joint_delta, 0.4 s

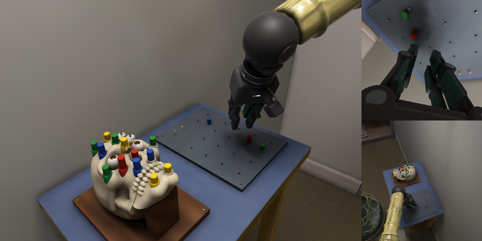R joints 131 41 55 134 -96 -76 116, 601 -160 81, 38 -20 -90, 48 88 0, 23. Torso joints 461. Camera 240 244 414, 71 -46 -54, -57 -82 -5

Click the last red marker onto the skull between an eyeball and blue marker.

R492524470515464508510500
